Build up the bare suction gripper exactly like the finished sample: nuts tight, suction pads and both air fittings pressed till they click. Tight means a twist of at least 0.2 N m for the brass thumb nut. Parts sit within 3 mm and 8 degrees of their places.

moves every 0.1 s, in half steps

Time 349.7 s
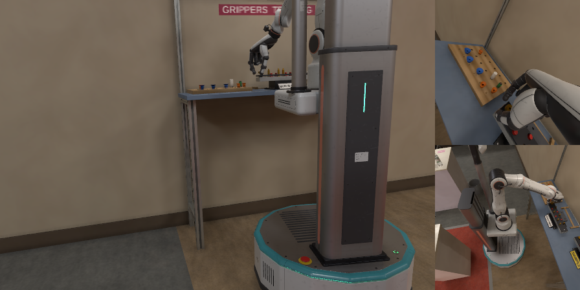C512 R556494693497600503433496574013t531540677i530593678m507557591r486553584l470553577e608383581

R525498495
R521500511
R522498523
R529500527i499499501
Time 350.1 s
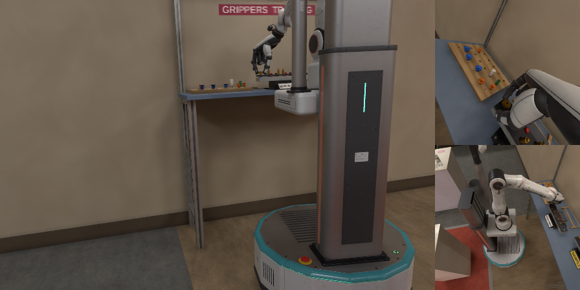C512 R560494694496600503433495574015t531540677i531597678m507557591r486553584l470553577e608383582

R536500517i498494500
R537500506i497490499
R516500513i498487497
R490498531
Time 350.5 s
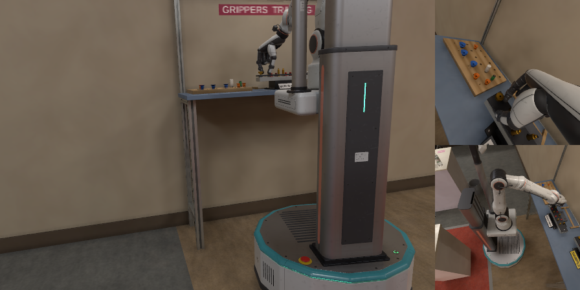C512 R566494698496600503433495574012t531539678i528588678m507557591r486553584l470553577e608384584

R474498536i501499499
R469496529t497511498i502506501
R472496510t495528494i502508502
R476496494t494540491i501506501
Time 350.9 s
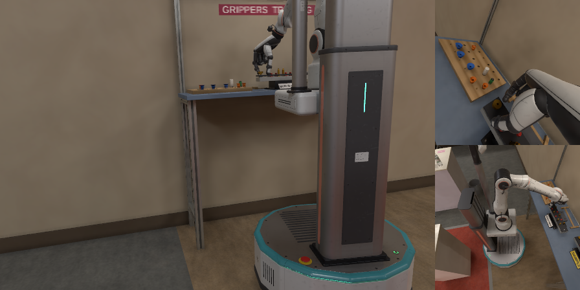C512 R561494701497600501433497574031t532521679i530590678m507557591r486553584l470553577e607384589

R476496485t495541491
R469494486t498541490
R463494494t501540489
R464494504t504539488
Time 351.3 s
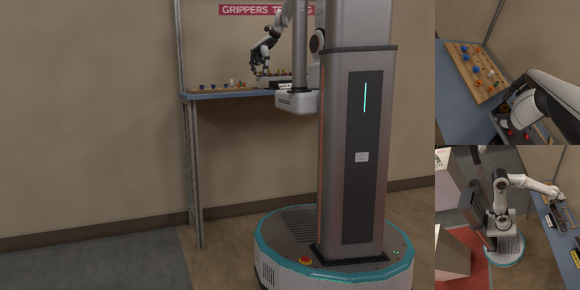C512 R556494697498600502433497574021t529533678i530593678m507557591r486553584l470553577e607384586

R480494494t507538487
R501494480
R514494474t507537487
R525498479t501511497
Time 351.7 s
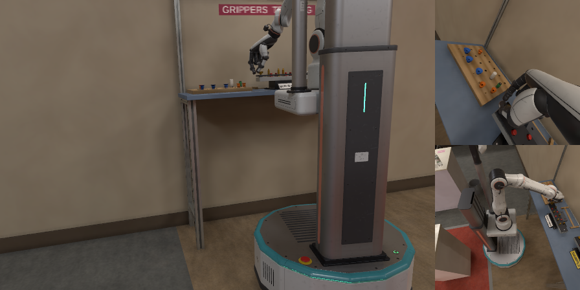C512 R556494693497600503433496574000t535568666i530593678m507557591r486553584l470553577e608383581

R526502494t497481509
R520500513t496474510
R522498523t496477508
R530498525t498487503
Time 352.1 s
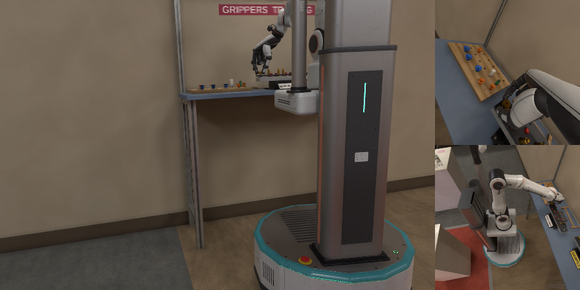C512 R560494694496600503433495574009t532546676i530596679m507557591r486553584l470553577e608383582

R534500516i499495499
R536500505i498490498
R516500513i498488498
R493498530i499487497
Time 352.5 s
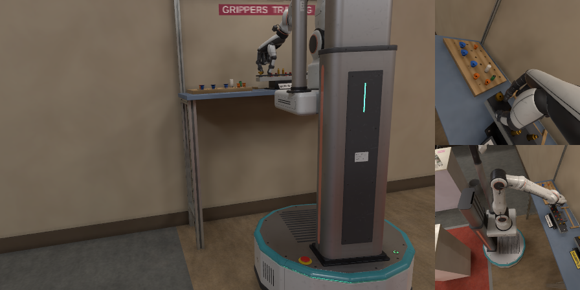C512 R566494698496600503433495574011t531540677i529589677m507557591r486553584l470553577e608384584

R475498534i501498500
R468498526i501506501
R475496505i501509502
R483496484
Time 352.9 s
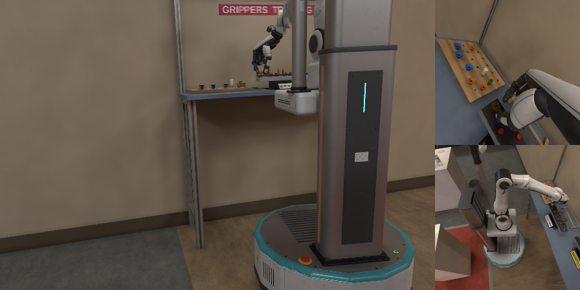C512 R560494703497600502433496574013t530539677i529590678m507557591r486553584l470553577e607384590

R483496473t501501500
R474498472t505502500
R466498482t509506500
R464498490t508513498
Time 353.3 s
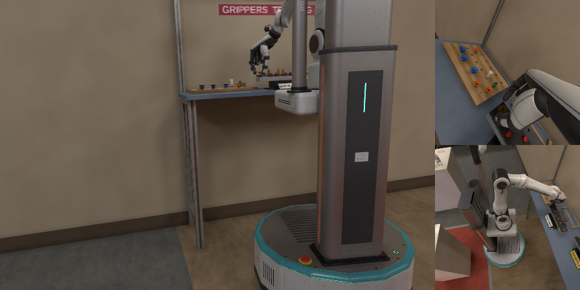C512 R556494698497600503433496574020t530534678i529593678m507557591r486553584l470553577e607384586

R484500483t506519496
R510500469t502519495
R529500463t498502499
R531498471t496492502
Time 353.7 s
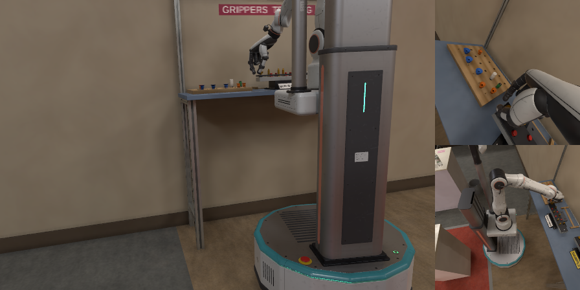C512 R556494693497600504433495574000t535554674i529593678m507557591r486553584l470553577e608383581

R526500494t495487503
R520500513
R521500525
R529500527
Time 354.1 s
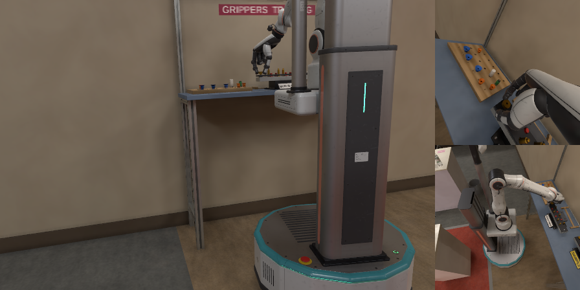C512 R560494694496600503433495574014t531541677i530596679m507557591r486553584l470553577e608383582

R536500517t500499500i500495499
R537500506i499491497
R516500513i499488497
R491498529i499487496
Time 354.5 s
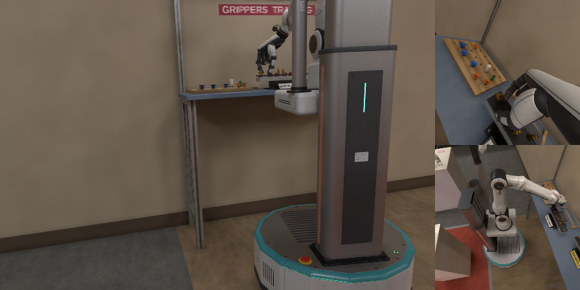C512 R566494698496600503433495574013t531539677i529589677m507557591r486553584l470553577e608384584

R474498536i500497500
R469498529t498507499i501505502
R475498505t499502500i501509503
R483496484
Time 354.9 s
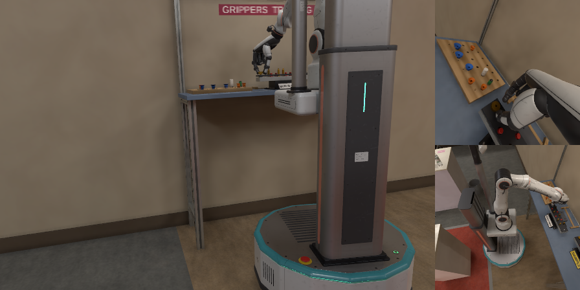C512 R560494703497600502433496574011t529540677i530590678m507557591r486553584l470553577e607384590

R482498474t502499500
R474498472t507500500
R465498481t510502499i500501500
R464498492t510509498
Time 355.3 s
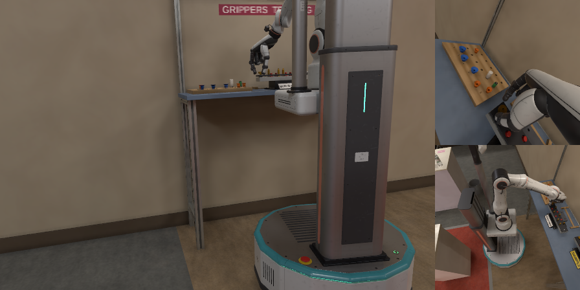C512 R556494698497600503433496574019t531534678i530593678m507557591r486553584l470553577e607384586

R483500484t507515497
R511500467t501515497
R529498463t496503500
R533498472t494494502
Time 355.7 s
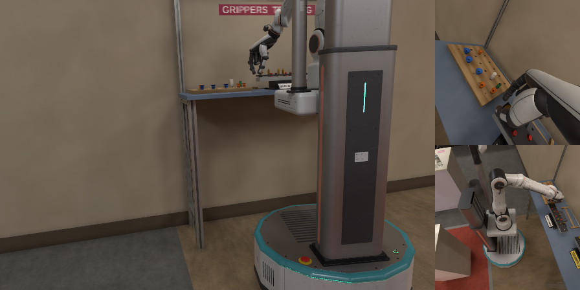C512 R556494693497600504433495574004t536550675i530593678m507557591r486553584l470553577e608383581

R526500494t495491502
R518502512t497493501
R521500525
R530500525i499498500
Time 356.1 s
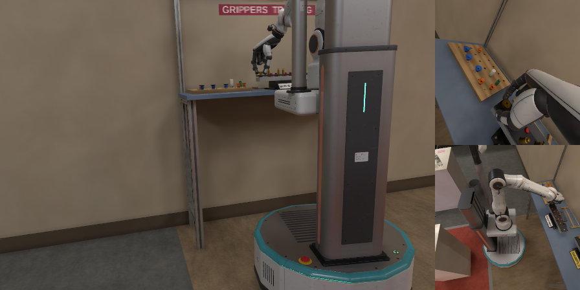C512 R560494694496600503433495574015t531540677i531596679m507557591r486553584l470553577e608383582

R536500517i498494499
R537500506i498490498
R516500513i499487496
R493498530i500489497
